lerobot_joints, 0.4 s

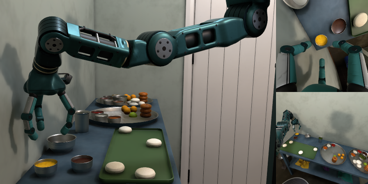R joints -33 69 34 -40 -95 -105, 627 269 118, 0 0 -100, -66 75 0, 68, tips 0 -43 152, 37 21 152, -37 21 153. Torso joints 557. Base. Camera 343 953 323, 8 -99 -15, -100 -8 1
{"j1.pos": -32.7, "j2.pos": 69.1, "j3.pos": 34.3, "j4.pos": -39.6, "j5.pos": -94.8, "j6.pos": -104.9, "grip.pos": 46, "thumb_x.pos": 0.0, "thumb_y.pos": -42.5, "thumb_z.pos": 152.1, "index_x.pos": 36.8, "index_y.pos": 21.2, "index_z.pos": 152.3, "middle_x.pos": -36.7, "middle_y.pos": 21.2, "middle_z.pos": 152.7, "t1.pos": 556.7, "forward.pos": 0.0, "left.pos": 0.0, "turn_left.pos": 0.0}

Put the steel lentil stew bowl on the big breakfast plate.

{"j1.pos": -32.7, "j2.pos": 69.3, "j3.pos": 34.7, "j4.pos": -39.6, "j5.pos": -95.2, "j6.pos": -105.2, "grip.pos": 46, "thumb_x.pos": 0.0, "thumb_y.pos": -43.1, "thumb_z.pos": 152.1, "index_x.pos": 37.1, "index_y.pos": 21.0, "index_z.pos": 152.3, "middle_x.pos": -37.1, "middle_y.pos": 20.9, "middle_z.pos": 152.6, "t1.pos": 522.2, "forward.pos": -0.2, "left.pos": 0.0, "turn_left.pos": 0.0}
